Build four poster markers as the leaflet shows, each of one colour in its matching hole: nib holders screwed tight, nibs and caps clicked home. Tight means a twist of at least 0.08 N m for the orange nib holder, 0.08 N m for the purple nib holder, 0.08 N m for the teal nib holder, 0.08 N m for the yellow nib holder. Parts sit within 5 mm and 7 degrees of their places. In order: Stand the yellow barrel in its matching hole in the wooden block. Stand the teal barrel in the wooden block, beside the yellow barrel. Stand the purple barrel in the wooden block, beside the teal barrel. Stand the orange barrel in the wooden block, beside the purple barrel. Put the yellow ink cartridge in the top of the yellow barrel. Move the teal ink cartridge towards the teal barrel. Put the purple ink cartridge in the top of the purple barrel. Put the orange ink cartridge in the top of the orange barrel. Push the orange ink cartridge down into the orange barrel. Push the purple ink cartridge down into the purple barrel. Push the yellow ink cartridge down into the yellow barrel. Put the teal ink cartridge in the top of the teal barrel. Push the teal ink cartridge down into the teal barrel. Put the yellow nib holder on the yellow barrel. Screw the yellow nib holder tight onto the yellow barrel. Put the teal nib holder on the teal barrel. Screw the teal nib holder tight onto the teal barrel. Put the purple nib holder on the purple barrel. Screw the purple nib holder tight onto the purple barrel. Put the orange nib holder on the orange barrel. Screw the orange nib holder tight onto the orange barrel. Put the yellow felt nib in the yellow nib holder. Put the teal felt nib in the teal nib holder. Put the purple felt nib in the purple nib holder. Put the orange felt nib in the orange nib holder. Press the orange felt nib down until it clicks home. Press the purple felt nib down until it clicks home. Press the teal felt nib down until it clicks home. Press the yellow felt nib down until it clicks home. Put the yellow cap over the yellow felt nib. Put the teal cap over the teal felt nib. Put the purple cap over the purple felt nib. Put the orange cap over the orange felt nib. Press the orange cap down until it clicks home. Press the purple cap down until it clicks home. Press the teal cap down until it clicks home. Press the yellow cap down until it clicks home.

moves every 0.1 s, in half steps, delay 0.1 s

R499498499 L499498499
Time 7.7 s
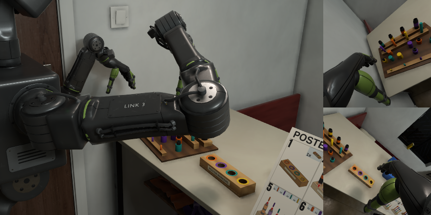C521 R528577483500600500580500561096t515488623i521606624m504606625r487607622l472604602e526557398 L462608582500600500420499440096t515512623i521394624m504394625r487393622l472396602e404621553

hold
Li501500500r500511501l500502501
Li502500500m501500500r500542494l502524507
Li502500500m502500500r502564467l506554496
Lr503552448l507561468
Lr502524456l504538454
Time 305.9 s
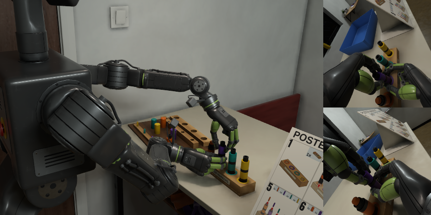C521 R555645508583527549551501414017t515530624i524562625m507562625r490543556l478541551e503621433 L557634509499600499421500561017t516470624i524437626m506439625r490457556l478458551e467580530

L497498497499546498500t500496499i500503499m500502499
L497498499500520500500t500501500i500499500m500499500
L498498501503498501500t500503500i500497500m500497500
L497498499502482499500t500505500i499495500m500495500
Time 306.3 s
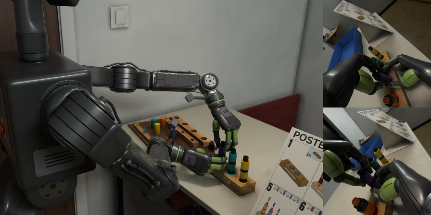C521 R555644508583527549551501414017t515530624i524562625m505562625r490543556l478541551e503621433 L557634508499600499440500580020t516472624i524435626m506437626r490457556l478458551e471580524

L496498502502458499500t500506500i499494499m500492499r500502503l501502502
L494496500500438500500t500503500r500501503l500501503e457496558
L495496498499428498500i500498500m501497500r500502506l501502506
L496496495499426498500i501500500r500501504
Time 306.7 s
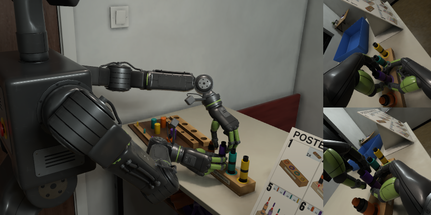C521 R555644508583527549551501414017t516530624i524562625m505562625r490543556l478541551e503621433 L556634509499600500416499555032t516477624i523429625m506429625r490458559l478459553e463579535

L497496493500426500500r500500502l500500503e484506513
L498498494498424501500i500501500m500501500r500500502l500500502e492532497
L498498496498418501500r500500502l500500502
L498498496500412500500
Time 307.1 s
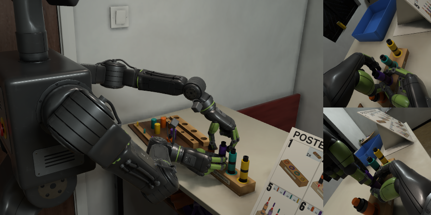C521 R555644508583527549551501414017t516530624i524562625m505562625r490543556l478541551e503621433 L556634508499600499400499503032t516476624i524430625m507430626r490459563l478460558e461582536

L500496496502404499500r500500502
L502498495502398499500
L503498497500394500500
L501498497501394502500t499496500i500505500m500505500r500501501e560484413
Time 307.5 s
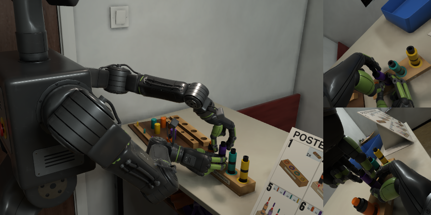C521 R555644508583527549551501414017t516530624i524562625m505562625r490543556l478541551e503621433 L556634508500600499423500437031t516476624i523430625m506430625r490459565l478460559e470583525

L498498496501400502500r500501501
L501496497503406501500t500496500i500505500m500505500
L499500498501430502500t500496500i500505500m500506500
Rt503529488 L495498498501468502500t500496500i500505500m500506500
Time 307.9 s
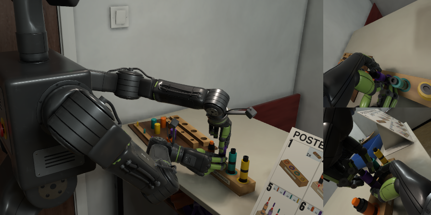C521 R555644508583527549551501414017t516530624i524562625m505562625r490543556l478541551e503621433 L557634507500600500483500402022t515472624i524435626m506435626r490460566l478460559e480580505

L496498500500492500500t500501500i500501500m500501500
L496498500t501494498i500502499m500503498r500500499
Lt501487496i499505498m499505497r500500497l501500498
Lt502483495i499508497m499508496
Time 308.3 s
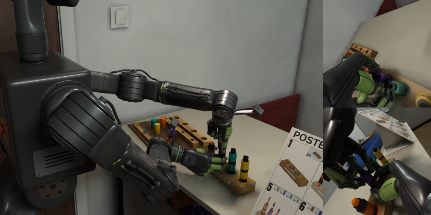C521 R555644508583527549551501414017t516530624i524562625m505562625r490543556l478541551e503621433 L557634507500600500491500400020t515471624i524437626m507437626r490460565l478460559e480580504

L499498498500520500500r500500497l501500497e495498524
L498498501500554500500i498509498m500509497r500500497
L497498503500582500500t501485496m500508497l500500498
Rt502529489i498486495 L494498502500598500500r500500497l500500498e450502600
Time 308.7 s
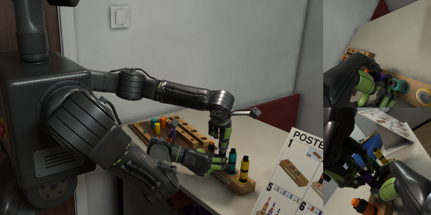C521 R555644508583527549551501414017t516530624i524562625m505562625r490543556l478541551e503621433 L557634507500600500465500406017t516470624i524437625m506438625r490460562l479460556e476581516

L496500500500604500500i499509497l500500498
L496500500498606501500
L498500501498606501500t500485495r500499497l500499498e450496563
L498500501499596498500
